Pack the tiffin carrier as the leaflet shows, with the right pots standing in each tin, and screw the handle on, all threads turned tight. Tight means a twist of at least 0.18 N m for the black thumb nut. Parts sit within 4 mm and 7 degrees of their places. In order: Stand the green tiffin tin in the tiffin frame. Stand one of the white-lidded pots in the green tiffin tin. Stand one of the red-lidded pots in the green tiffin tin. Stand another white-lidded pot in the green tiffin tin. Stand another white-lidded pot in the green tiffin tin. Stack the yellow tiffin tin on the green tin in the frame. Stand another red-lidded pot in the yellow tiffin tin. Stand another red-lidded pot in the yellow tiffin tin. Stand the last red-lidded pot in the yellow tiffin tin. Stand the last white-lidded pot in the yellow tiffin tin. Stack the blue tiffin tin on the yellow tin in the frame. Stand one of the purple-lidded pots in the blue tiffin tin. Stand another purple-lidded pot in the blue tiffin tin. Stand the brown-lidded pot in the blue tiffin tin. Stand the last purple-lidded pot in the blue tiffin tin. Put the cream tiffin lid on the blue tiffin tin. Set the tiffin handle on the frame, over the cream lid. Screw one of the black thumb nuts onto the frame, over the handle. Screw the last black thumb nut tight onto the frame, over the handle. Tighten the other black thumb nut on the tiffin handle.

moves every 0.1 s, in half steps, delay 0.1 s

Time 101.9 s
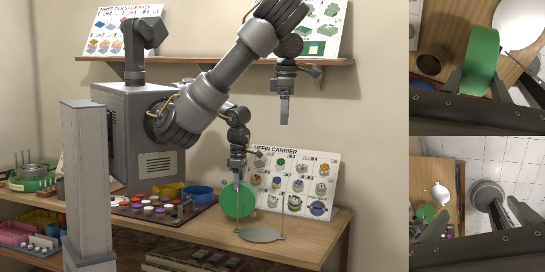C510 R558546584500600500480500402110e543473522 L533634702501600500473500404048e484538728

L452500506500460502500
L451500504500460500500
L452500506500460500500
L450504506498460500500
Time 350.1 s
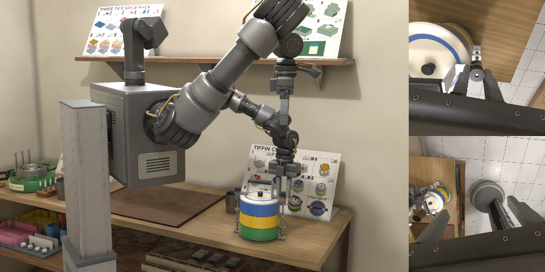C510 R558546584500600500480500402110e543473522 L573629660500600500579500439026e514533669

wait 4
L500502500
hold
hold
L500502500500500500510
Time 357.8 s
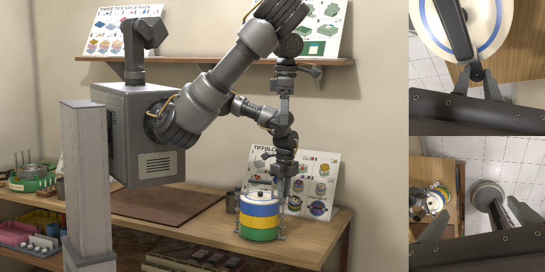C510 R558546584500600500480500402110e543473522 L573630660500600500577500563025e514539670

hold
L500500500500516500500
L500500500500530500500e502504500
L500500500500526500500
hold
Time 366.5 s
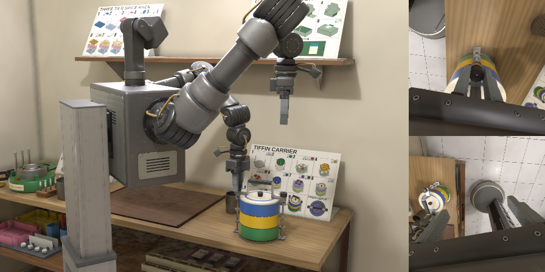C510 R558546584500600500480500402110e543473522 L532629678500600500555500583024e496522711

L501500498500522500500
L501500498500522500500
L501500498500522500500
L501500498500524500500
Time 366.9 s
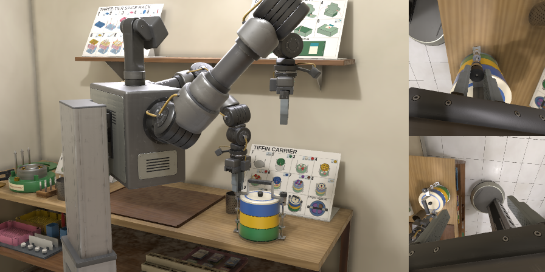C510 R558546584500600500480500402110e543473522 L532629678500600500569500573024e496523711

L500500500500496500500
L500500500500488500500
hold
hold
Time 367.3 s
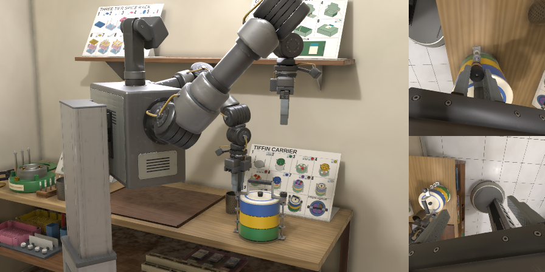C510 R558546584500600500480500402110e543473522 L532629678500600500570500572024e496523711

hold
L502500500500514500500
L502500500500528500500
L500500500500526500500
hold
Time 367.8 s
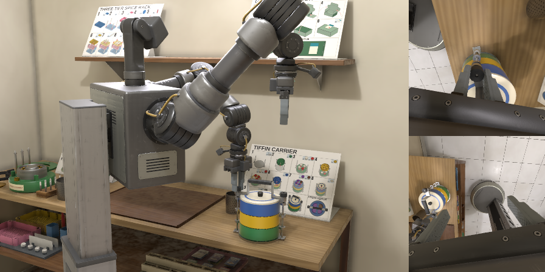C510 R558546584500600500480500402110e543473522 L532629678500600500577500564024e496522711

hold
hold
L500500500500502500511
hold
hold
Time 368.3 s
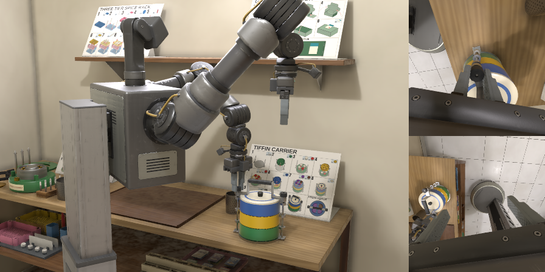C510 R558546584500600500480500402110e543473522 L532629678500600500578500562025e496522711

hold
L500496500
L500484498
L500466498
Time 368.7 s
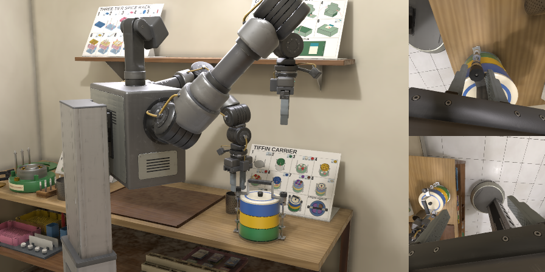C510 R558546584500600500480500402110e543473522 L532629678500600500579500562035e496522711

L497434497
L493414489500500500510
L478418460
L460444430500500500521e499450469
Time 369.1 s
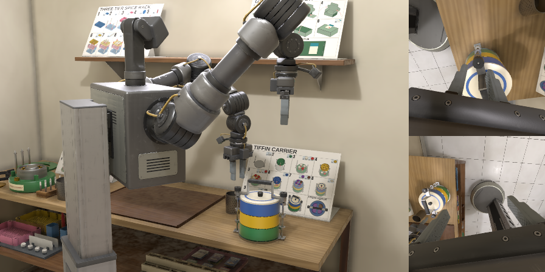C510 R558546584500600500480500402110e543473522 L531615676500600500579500562035e493514711

L451466409
L449478403500500502517
L447486404
L451488409500500500504
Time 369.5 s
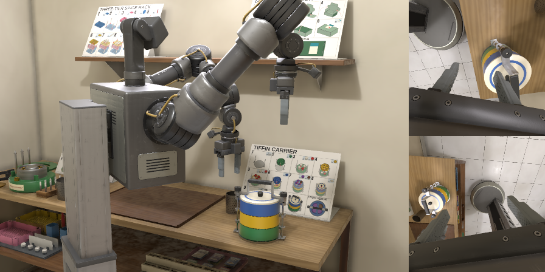C510 R558546584500600500480500402110e543473522 L521608658500600501578500562066e494506704

L462490431
L474494455
L486498479499500502500
hold
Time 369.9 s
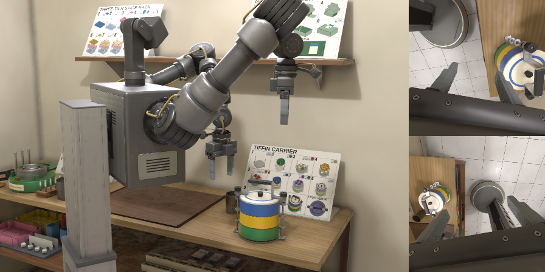C510 R558546584500600500480500402110e543473522 L514607645500600501578499562070e499504694

hold
hold
hold
hold
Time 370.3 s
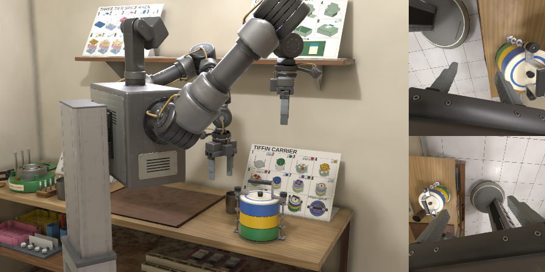C510 R558546584500600500480500402110e543473522 L514607645499600500578500562070e499504694

hold
hold
hold
hold
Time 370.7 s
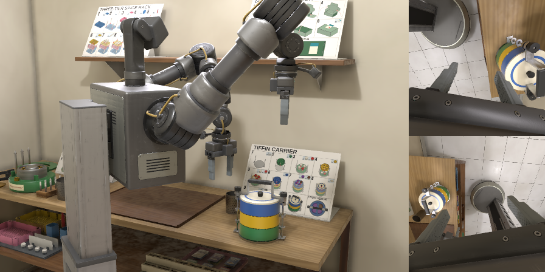C510 R558546584500600500480500402110e543473522 L514607645499600500578500562070e499504694

hold
hold
hold
hold
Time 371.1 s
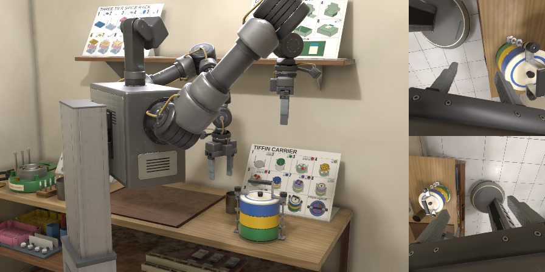C510 R558546584500600500480500402110e543473522 L514607645499600500578500562070e499504694

done
